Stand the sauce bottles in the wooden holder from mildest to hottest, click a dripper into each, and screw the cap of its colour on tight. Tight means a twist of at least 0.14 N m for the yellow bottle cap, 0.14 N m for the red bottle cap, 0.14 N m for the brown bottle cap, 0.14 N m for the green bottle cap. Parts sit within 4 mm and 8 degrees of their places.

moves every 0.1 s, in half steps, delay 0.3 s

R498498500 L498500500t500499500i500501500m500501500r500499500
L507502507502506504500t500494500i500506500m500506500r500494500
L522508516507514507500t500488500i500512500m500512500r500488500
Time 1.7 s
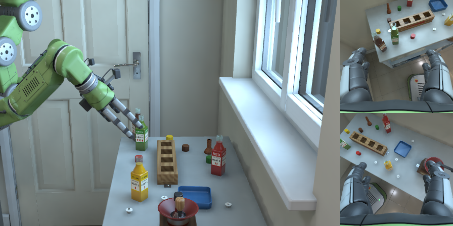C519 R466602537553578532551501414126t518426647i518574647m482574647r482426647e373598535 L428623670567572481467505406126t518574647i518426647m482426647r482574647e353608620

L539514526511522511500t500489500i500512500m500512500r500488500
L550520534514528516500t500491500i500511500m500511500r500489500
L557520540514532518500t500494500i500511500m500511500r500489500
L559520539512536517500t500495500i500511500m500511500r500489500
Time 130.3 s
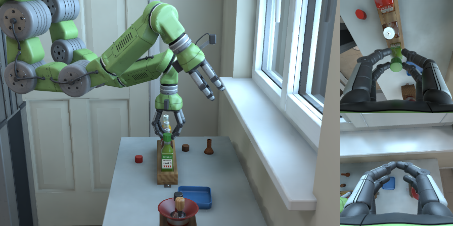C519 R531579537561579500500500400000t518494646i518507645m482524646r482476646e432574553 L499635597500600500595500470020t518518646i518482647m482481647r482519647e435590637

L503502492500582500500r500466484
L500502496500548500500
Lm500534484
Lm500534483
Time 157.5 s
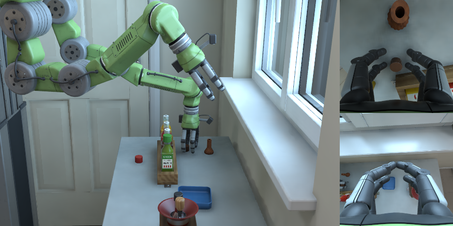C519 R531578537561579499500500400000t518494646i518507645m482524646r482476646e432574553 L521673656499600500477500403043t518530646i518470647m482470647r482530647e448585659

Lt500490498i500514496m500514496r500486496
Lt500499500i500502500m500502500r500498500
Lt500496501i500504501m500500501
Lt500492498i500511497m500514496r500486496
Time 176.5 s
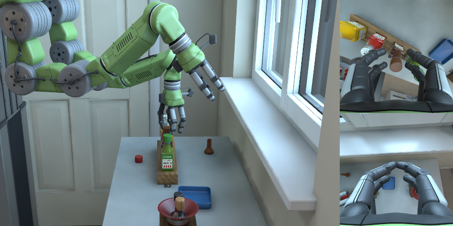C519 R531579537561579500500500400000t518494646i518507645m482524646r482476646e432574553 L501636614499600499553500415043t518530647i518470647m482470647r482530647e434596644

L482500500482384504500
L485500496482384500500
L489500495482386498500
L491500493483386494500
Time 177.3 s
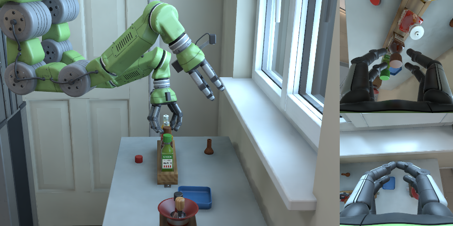C519 R531579537561579500500500400000t518494646i518507645m482524646r482476646e432574553 L497637613514597479583500555042t518529647i518471647m482471647r482529646e419599652

hold
hold
hold
Lt500491500i500509500m500509500r500491500
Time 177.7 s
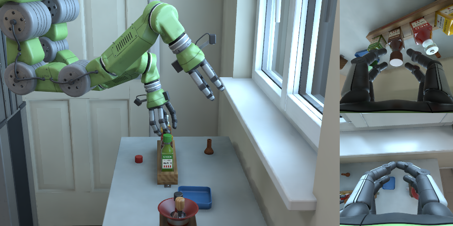C519 R531578537561579500500500400000t518494646i518507645m482524646r482476646e432574553 L497636612532594488536500593042t518529647i518471647m482471647r482529646e411600653

Lt500480499i500511501m500511501r500490501
Lt500480499i500511501m500511501r500490501
Lt500486499i500512500m500512500r500489500
Lt500492499i500513498m500513498r500487499
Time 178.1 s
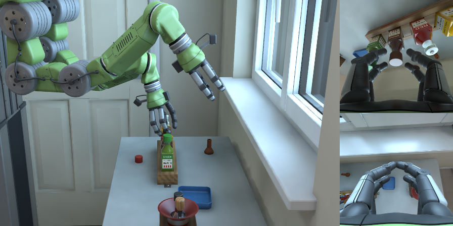C519 R531579537561579500500500400000t518494646i518507645m482524646r482476646e432574553 L497636612532594488535500594039t518527647i518473647m482472647r482528646e411600653

Lt500491498i500514497m500511498r500488498
Lt500489497i500515496m500515496
Lt499487496i500516495m500516495r500490497
Lt499487495r500485495
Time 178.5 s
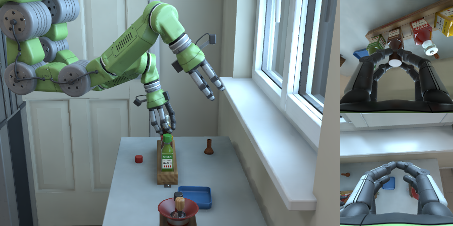C519 R531579537561579500500500400000t518494646i518507645m482524646r482476646e432574553 L497636612532594488535500594007t519509647i518486647m482486647r482514647e411600653

L498500500t498487493i500512495r500483493
Lt498488491r500482491
Lt498488490r500481491
hold
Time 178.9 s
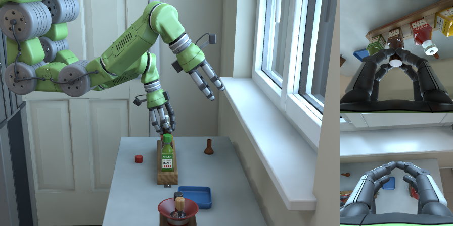C519 R531579537561579500500500400000t518494646i518507645m482524646r482476646e432574553 L497636612532594488535500594001t519506647i518490648m482488648r482511647e411600653

L498498502500502498500
L498498502500518498500
L498498504500538500500
L500498504500554500500t500502503r500495497
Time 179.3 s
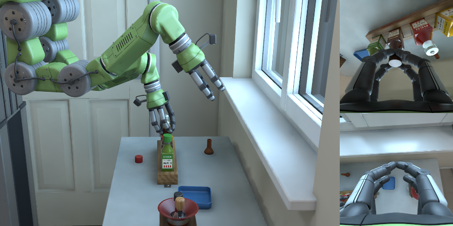C519 R531579537561579500500500400000t518494646i518507645m482524646r482476646e432574553 L497637612532594488535500594000t518505644i518489647m482488648r482509647e411600653

Re502498500 L500498504500562500500t500503505r500492496e516508502
L500500504502566498500t500503505r500489494
L502500504500566498500t499499502i500509496m500512495r500482492
L502500502500566500500t498495499
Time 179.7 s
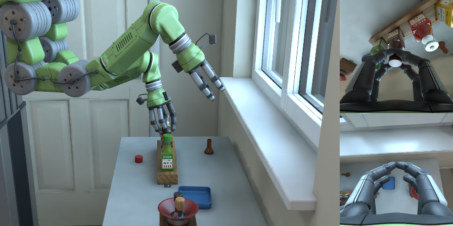C519 R531579537561579500500500400000t518494646i518507645m482524646r482476646e432574553 L497636612528594480556501583001t519506645i518489647m482488648r482510647e412601654

L502500502500566500500t497493495i499508497m501511495
L500500502500566500500
L500500502498564500500
L500498500498564500500
